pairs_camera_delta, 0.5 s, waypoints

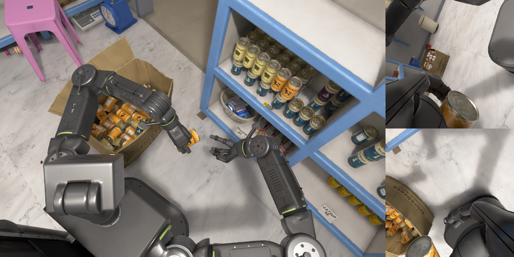R 74 56 850, -90 -28 33, 9 62 78, 72, tips 13 -3 105, 20 81 105, 6 82 105, -8 34 55, -18 33 50. L -40 53 860, 16 22 96, -53 -80 28, 47, tips 13 -9 104, 20 -68 105, 5 -68 105, -9 -36 47, -18 -35 43. Base. Camera 1364, 7 -45 -89

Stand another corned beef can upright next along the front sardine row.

R: position x=-52 y=-15 z=+20 rotation rx=+0.6 ry=-1.4 rz=+0.5 grip=-3 thumb thumb_x=+0 thumb_y=+2 thumb_z=+0 index index_x=+0 index_y=-3 index_z=+0 middle middle_x=+0 middle_y=-3 middle_z=+0 ring ring_x=+0 ring_y=+0 ring_z=-1 little little_x=+0 little_y=+0 little_z=+0 | L: position x=+0 y=+0 z=-1 rotation rx=+0.1 ry=+0.1 rz=-0.1 grip=-14 thumb thumb_x=+3 thumb_y=-35 thumb_z=-9 index index_x=-2 index_y=+19 index_z=-4 middle middle_x=-1 middle_y=+18 middle_z=-5 ring ring_x=+0 ring_y=+0 ring_z=+0 little little_x=+1 little_y=+0 little_z=+0 | base forward=+0 left=+0 turn_left=+0.0
